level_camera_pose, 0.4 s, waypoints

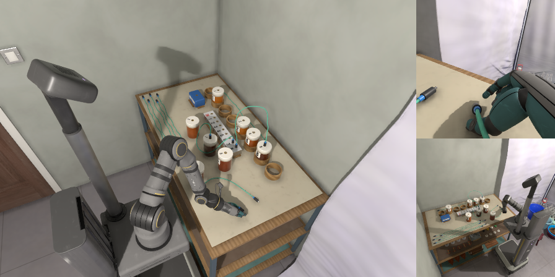R 164 1162 611, 61 72 32, 60 -17 -78, 27, tips 13 12 105, 13 67 105, 5 37 62. Base. Camera 1187, 0 73 68, 100 0 0
R541790403561572532560483422027t500500500i500500500m500500500 B500500500

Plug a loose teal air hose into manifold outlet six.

R540790402529595514564492423027t500499500m500500499
